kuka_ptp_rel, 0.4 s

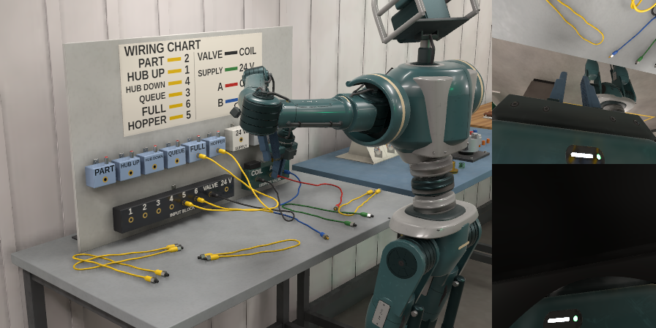R joints 79 13 -99 55 -103 64 -133, 628 -100 77, 25 -1 -97, 0 -100 1, 13. L joints 106 76 -95 125 -68 106 -128, 295 310 279, -26 0 -97, 0 -100 0, 28. Torso joints 492. Base. Camera -848 1623 723, 66 -70 -26, -73 -68 -1

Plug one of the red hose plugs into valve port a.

R: PTP_REL {A1 0.01, A2 0.41, A3 -0.18, A4 1.05, A5 -0.72, A6 -0.61, A7 1.09}
R: GRIP(0.4)
L: PTP_REL {A1 -0.01, A2 0.09, A3 -0.01, A4 0.03, A5 -0.03, A6 0.00, A7 -0.07}
